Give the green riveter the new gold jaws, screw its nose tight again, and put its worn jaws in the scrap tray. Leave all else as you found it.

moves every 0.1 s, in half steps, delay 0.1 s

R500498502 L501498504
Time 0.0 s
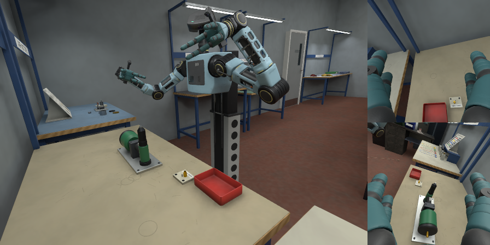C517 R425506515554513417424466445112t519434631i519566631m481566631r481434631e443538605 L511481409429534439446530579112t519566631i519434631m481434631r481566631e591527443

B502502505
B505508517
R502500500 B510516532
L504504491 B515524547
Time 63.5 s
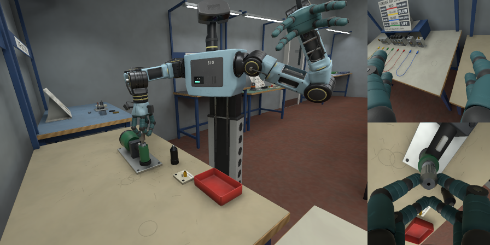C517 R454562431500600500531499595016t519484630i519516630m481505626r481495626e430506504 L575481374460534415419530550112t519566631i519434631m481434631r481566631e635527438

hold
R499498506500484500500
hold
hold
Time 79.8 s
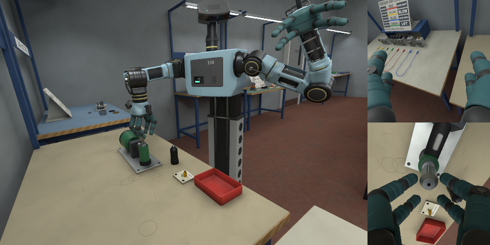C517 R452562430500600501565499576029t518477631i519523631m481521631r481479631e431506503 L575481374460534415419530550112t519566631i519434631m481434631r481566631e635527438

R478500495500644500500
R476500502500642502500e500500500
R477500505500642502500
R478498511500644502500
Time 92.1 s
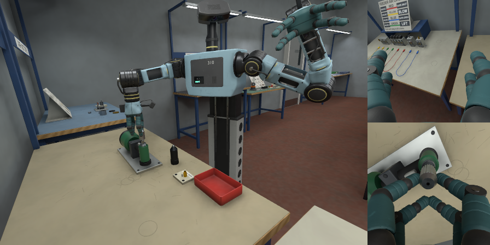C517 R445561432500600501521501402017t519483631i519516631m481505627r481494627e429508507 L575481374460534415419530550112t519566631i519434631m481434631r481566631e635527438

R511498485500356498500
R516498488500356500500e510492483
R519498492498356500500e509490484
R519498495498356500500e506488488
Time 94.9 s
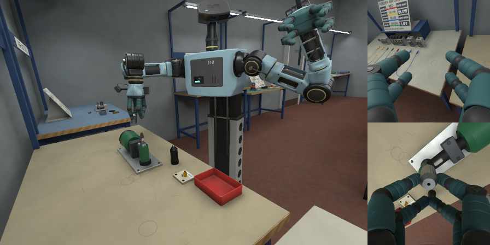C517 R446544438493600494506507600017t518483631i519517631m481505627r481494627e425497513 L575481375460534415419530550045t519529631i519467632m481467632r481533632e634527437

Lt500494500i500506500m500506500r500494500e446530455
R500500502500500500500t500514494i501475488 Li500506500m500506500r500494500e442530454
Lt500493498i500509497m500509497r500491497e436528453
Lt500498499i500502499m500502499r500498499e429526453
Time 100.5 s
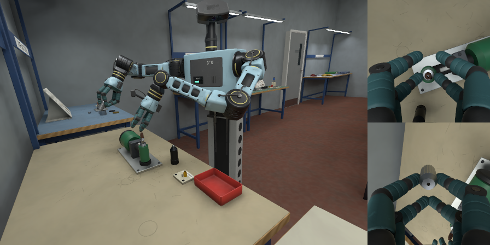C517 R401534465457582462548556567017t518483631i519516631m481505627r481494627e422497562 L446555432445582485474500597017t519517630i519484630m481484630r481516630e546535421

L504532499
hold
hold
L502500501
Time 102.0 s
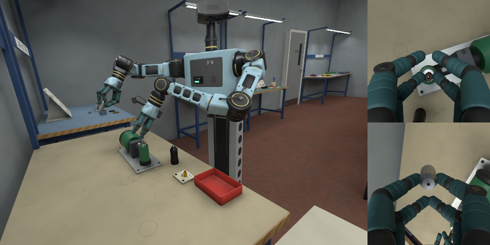C517 R401534465457582462548556567017t518483631i519516631m481505627r481494627e422497562 L446561432445582485474500597008t519512631i519488631m481487631r481513631e548538422

Lt500496500i500504500
Lt500496500i500504500
Lt500496500i500504500
Lt500497499i500504498m500506498r500494498
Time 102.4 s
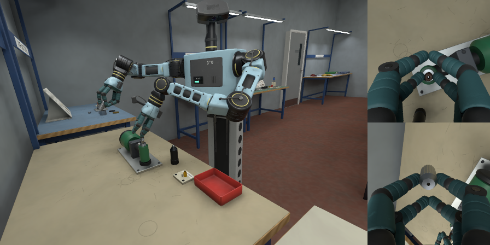C517 R401534465457582462548556567017t518483631i519516631m481505627r481494627e422497562 L446561432445582485474500597000t519506631i519492631m481486631r481514631e548538422

Li500505498m500507498r500493498
L504488499t500497498m500507498e497502505
L504476499i500505498
L508462498
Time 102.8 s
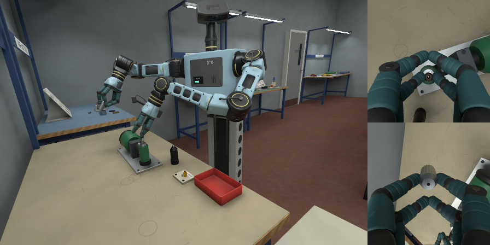C517 R401534465457582462548556567017t518483631i519516631m481505627r481494627e422497562 L446560432445582485474500597000t519506631i519493631m481488631r481513631e548538422

L515454492500496500500
L541458474500488500500
L570466455500480500500r500494498
L595482439502476500500
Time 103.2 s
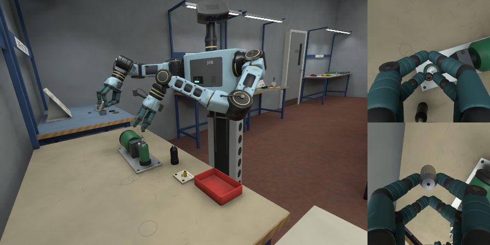C517 R401534465457582462548556567017t518483631i519516631m481505627r481494627e422497562 L449553431445582484472500596000t519506631i519493631m481488631r481513631e548536421

L607492432502472500500t500498499i500504498e582516471
L612502427501470498500e589516475
L614504426501468498500e592512481
L614504426501468496500e594504482
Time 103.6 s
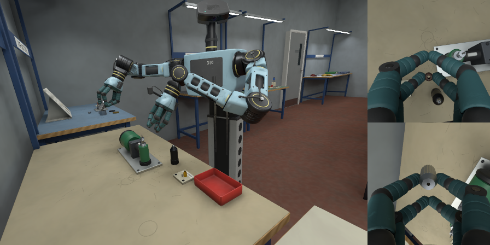C517 R402534465457582462548556567017t518483631i519516631m481505627r481494627e422497562 L466551419448582476457499590000t519506631i519493631m481488631r481513631e562538415

L614504426501468496500e597500486
Rt500513495i501474486 L614504426499470496500e598494488
L614506426500470498500e601490493
L612510427500470498500t500498499
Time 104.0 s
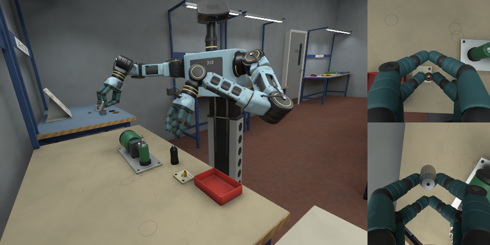C517 R401534465457582462548556567017t518483631i519516631m481505627r481494627e422497562 L486552406454583468441499581000t519506631i519493631m481488631r481513631e579539413

L612516427501468498500
L608528428501468498500
Ri501475488 L604542433501470498500
L591566442500474498500
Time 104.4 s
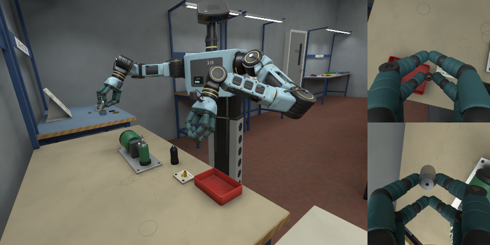C517 R402534465457582462548556567017t518482631i519515630m481505627r481494627e422498562 L507555392462583460426499567000t519506631i519493631m481488631r481513631e598535413

L575586452500480498500
L550600470500488498500
L529600485500494498500
L511582495
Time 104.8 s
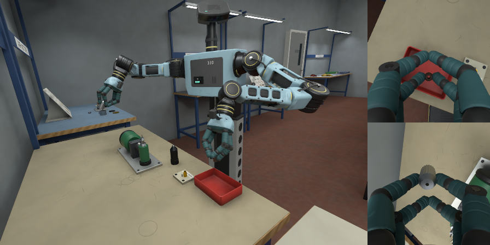C517 R402534465457582462548556567017t518482631i519515630m481505627r481494627e422498562 L519570384467584456419499558000t519506631i519493631m481488631r481513631e612532417

L504558501t500498499
L502530501
L503512503
hold
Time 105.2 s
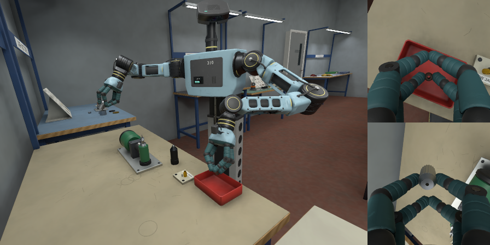C517 R402534465457582462548556567017t518482631i519515630m481505627r481494627e422498562 L520580384468584456419500558000t519506630i519493631m481488631r481513631e613534420

hold
Li500503498
hold
hold
L500498502i500503499
L499498502
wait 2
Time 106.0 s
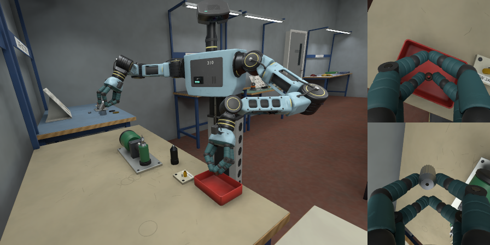C517 R402534465457582462548556567017t518482631i519515630m481505627r481494627e422498562 L520580384468584456419500558000t519506630i519493630m481488631r481513631e613534420

hold
L502508501
L502518501
L502538501e495520513
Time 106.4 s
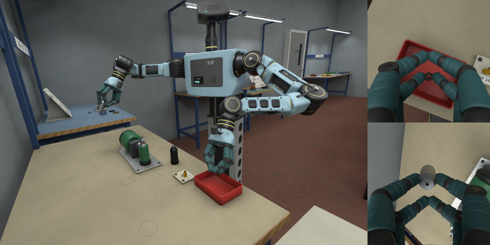C517 R402534465457582462548556567017t518482631i519515630m481505627r481494627e422498562 L520581384468584456419500558000t519506630i519493630m481488631r481513631e613534420

L502550501
L500554502
L502546501
L500532502
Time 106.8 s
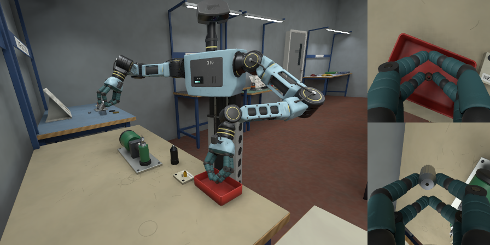C517 R402534465457582462548556567017t518482631i519515630m481505627r481494627e422497562 L519590384468584456419500558000t519506630i519493630m481488631r481513631e612537422

L502522501
hold
hold
hold
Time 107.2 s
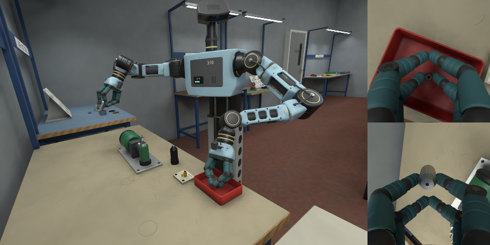C517 R402534465457582462548556567017t518482631i519515630m481505627r481494627e422497562 L520593384468584456419500558000t519506630i519493630m481488631r481513631e612539423

hold
Lt500502500i500499500m500502499r500498499
Lt500510501i500491501m500496500r500504500
Lt500515501i500486501m500492500r500508500
Lm500492500r500508500
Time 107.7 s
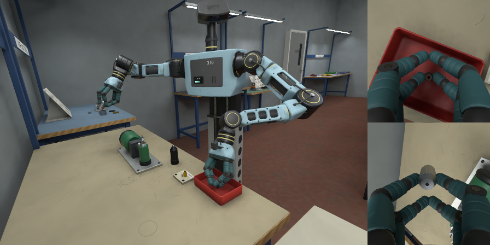C517 R402534465457582462548556567017t518482631i519515630m481505627r481494627e422497562 L520593384468584456419500558002t519509631i519491631m481487631r481514631e612539423

Lr500505500
Lt500502500
hold
hold
L500486500
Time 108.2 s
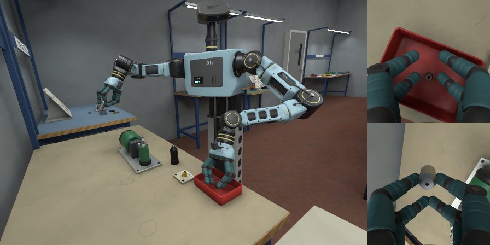C517 R402534465457582462548556567017t518482631i519515630m481505627r481494627e422497562 L520593384468584456419500558026t519521631i519479631m481479631r481521631e612539423

L500472502
L495448505500504500500
L485430514500510500500
L465424527498522500500
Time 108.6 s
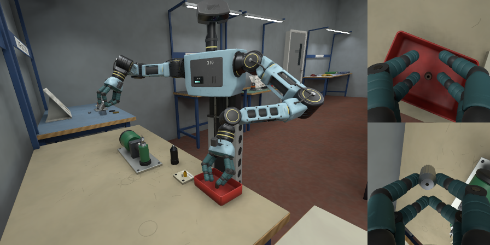C517 R402534465457582462548556567017t518482631i519515630m481505627r481494627e422497562 L519589384468584456419500559026t519521631i519479631m481479631r481521631e612538422

L445432539499534502500
L433452548499542502500
L428472552499546502500
L426490554499546502500
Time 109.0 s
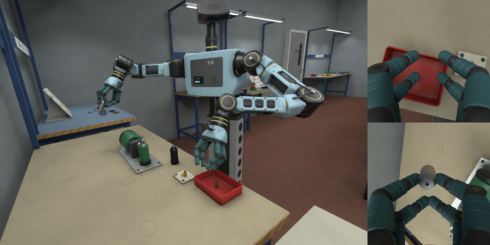C517 R402534465457582462548556567017t518482631i519515630m481505627r481494627e422497562 L511578390460583461430500572026t519521631i519479631m481479631r481521631e609537419

L426500552499546504500
L431510549499544504500
L440518543499540504500
L458526532500528502500
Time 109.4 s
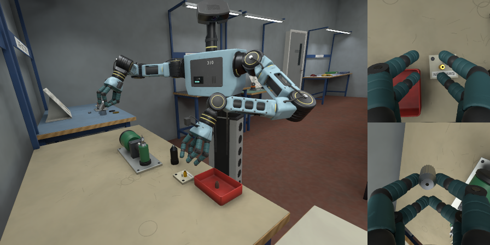C517 R402534465457582462548556567017t518482631i519515630m481505627r481494627e422497562 L497577399450582473452500588026t519521631i519479631m481479631r481521631e601540418

L476528520500516502500
L490520511
L499510504
L502502501500502500500
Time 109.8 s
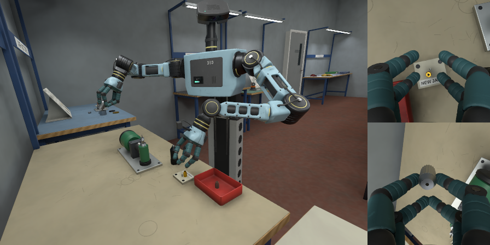C517 R401534465457582462548556567017t518482631i519515630m481505627r481494627e422497562 L491581403447582479464500593026t519521631i519479631m481479631r481521631e597542418

hold
hold
L502512500t500498500i500502500m500501500r500499500
L502524500t500495498i500507498m500506498r500494498
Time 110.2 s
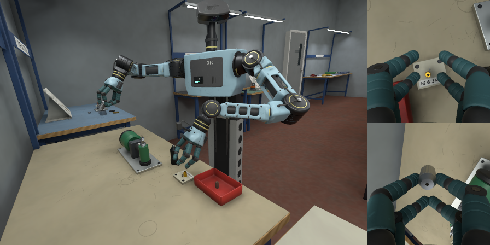C517 R401534465457582462548556567017t518482631i519515630m481505627r481494627e422497562 L491582403446582480465500594026t519521631i519479631m481479631r481521631e597542418

L500540500t500499500i500502500m500501500r500499500
L500546498t500499500m500501500
L501542498t500501501r500501501
L502530500i500499500
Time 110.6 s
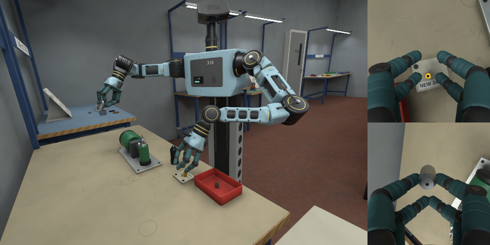C517 R402534465457582462548556567017t518482631i519515630m481505627r481494627e422497562 L491588403446582480465500594021t519519631i519482631m481481631r481519631e597543419

L502518501
hold
hold
hold
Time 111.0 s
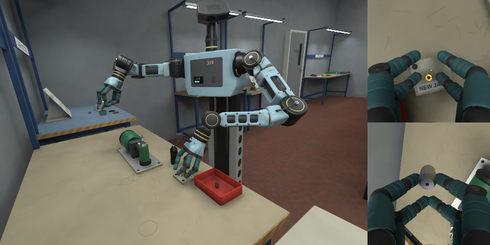C517 R402534465457582462548556567017t518482631i519515630m481505627r481494627e422497562 L491592403446582480465500594022t519519631i519481631m481481631r481519631e597544420

Lt500494500i500505500m500504501r500495500
hold
Lt500494500i500505500m500504500r500495500
Rt500515495i501476488 Lt500494500i500505500m500506500r500495500
Lt500494500i500505500m500506500r500495500
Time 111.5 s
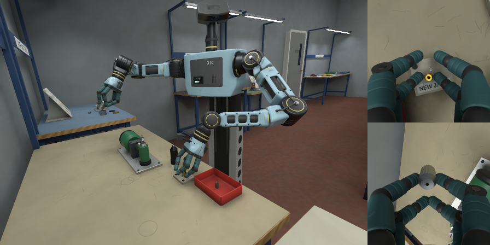C517 R401534465457582462548556567017t518482631i519515630m481505627r481494627e422497562 L491592403446582480465500594012t519514631i519485631m481484631r481515631e597544420

Lt500494500i500505500m500503500r500494500
Lt500494499i500505500m500500499r500499499
Li500505500r500500499
L502498501t500499500i500503500m500503499r500497499
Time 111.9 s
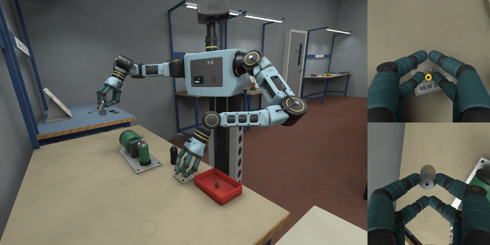C517 R402534465457582462548556567017t518482631i519515630m481505627r481494627e422497562 L491592403446582480465500594000t519506631i519491631m481486632r481513632e597544420

L502488501t500496498i500505497m500509497r500491497
L502478501t500497498m500508497
L502464500i500504498m500507498
L502450500
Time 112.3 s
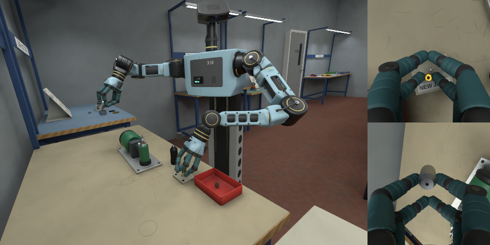C517 R401534465457582462548556567017t518482631i519515630m481505627r481494627e422497562 L491591403446582480465500594000t519505631i519492631m481487631r481512632e597544420

L502428500
L500406502
L497390505
L492380508i500504498e472480476
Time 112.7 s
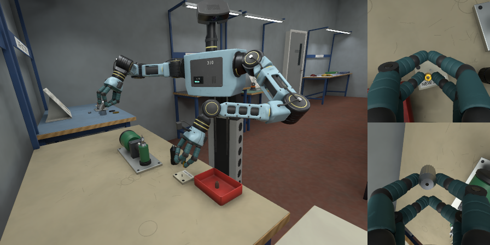C517 R401534465457582462548556567017t518482631i519515630m481505627r481494627e422497562 L491579403446582480465500594000t519505630i519492631m481487632r481512631e597541417

L479376515e451484476
L465380525500502500500
L445396539500504500500
L428416552500506500500
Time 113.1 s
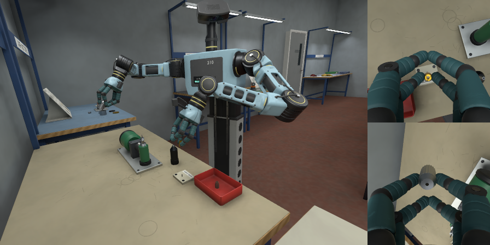C517 R402534465457582462548556567017t518482631i519515630m481505627r481494627e422497562 L488558405446582480465500594000t519505630i519492631m481487632r481512631e590538413

L412444562500506500500
L403468568500506500500
L397486571500506500500
L396494573500508502500e390496530
